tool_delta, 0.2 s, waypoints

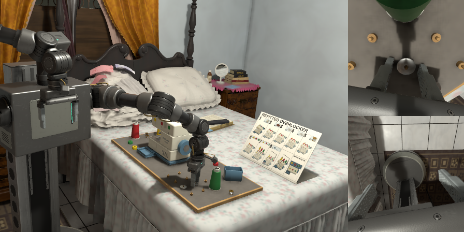R -378 410 1137, 0 100 0, -69 0 -72, 110. L 158 810 1493, 0 100 0, -43 0 -90, 44. Base. Camera 1529, 2 30 95, 100 -7 0

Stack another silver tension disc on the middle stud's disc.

R500500500 L500500499500500500500
